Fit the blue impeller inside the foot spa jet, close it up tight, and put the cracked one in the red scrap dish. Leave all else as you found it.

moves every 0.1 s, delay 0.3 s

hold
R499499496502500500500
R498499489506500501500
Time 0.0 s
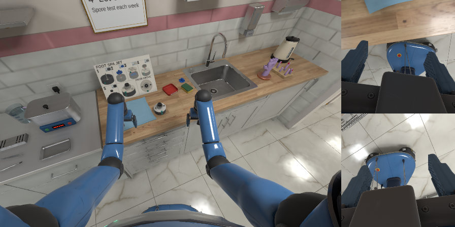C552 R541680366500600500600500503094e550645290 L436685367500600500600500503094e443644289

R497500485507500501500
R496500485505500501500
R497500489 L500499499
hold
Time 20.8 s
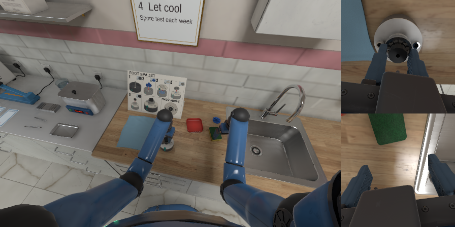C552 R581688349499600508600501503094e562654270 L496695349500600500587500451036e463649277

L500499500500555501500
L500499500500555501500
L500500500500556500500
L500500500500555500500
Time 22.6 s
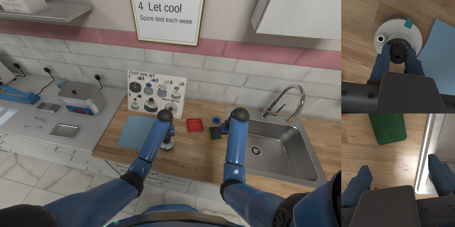C552 R581688349499600508600501503094e562654271 L496695348500600500400500498027e464649277

L500504499500444500500
L500504499500444499500
L499504499500444499500
L499504499500444499500
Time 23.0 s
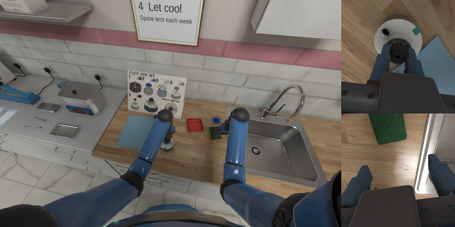C552 R581688349499600508600501503094e562654271 L496695349500600500416500445027e464649277

L499504499500444500500
L499504499499444500500
L499504499499444499500
L499504498499444499500
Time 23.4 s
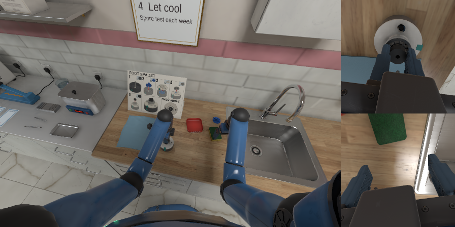C552 R581688349499600508600501503094e562654271 L496695349500600501485501401027e463649277

L499504498499444500500
L499504498499444500500
L499504498499444499500
L499504498499444499500
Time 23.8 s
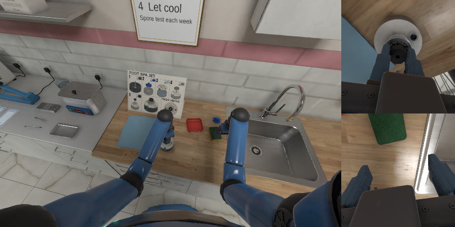C552 R581688349499600508600501503094e562654271 L496695349500600501564500423027e464649277

L499504498499444499500
L500504498499444499500
L500504498499444499500
L500504498499444499500
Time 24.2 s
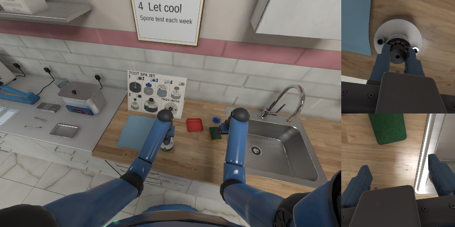C552 R581688349499600508600501503094e562654271 L496695349500600501600500497027e464649277

L500504498500444499500
L500504498500444499500
L500504498500444499500
L500504499500444499500
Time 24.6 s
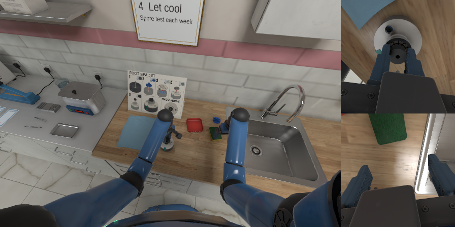C552 R581688349499600508600501503094e562654271 L496695349500600500569500573027e464649277

L500504499500444499500
L500503499500444499500
L500501499500447499510
L500501499500467500509
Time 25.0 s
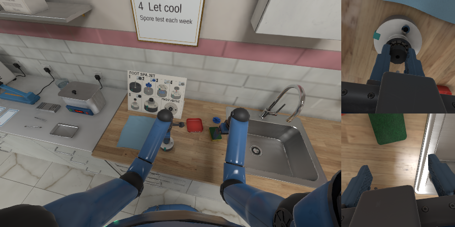C552 R581688349499600508600501503094e562654271 L496695349500600500491500600027e464649277

hold
L500501499500498499500
L500500499500503499500
L500499500500524500500
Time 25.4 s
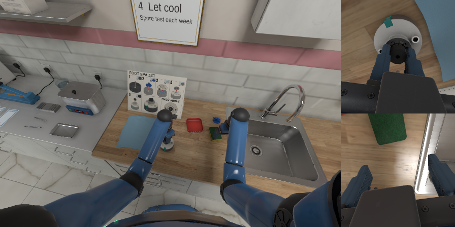C552 R581688349499600508600501503094e562654270 L496695348500600500429500570029e464649276

L500498501500545500500
L500498500500553500500
L500499500500555500500
L500500500500556500500
